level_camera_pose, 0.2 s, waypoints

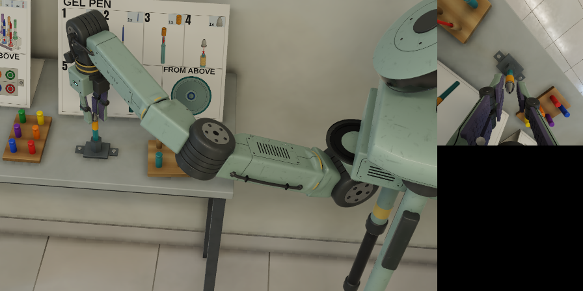R -202 1209 1206, 0 100 1, -72 0 -70, 20. Camera 1341, 5 73 68, 100 -7 0
R450802552500600501428500430020

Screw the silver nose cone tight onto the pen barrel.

R450802552500600500468500405020
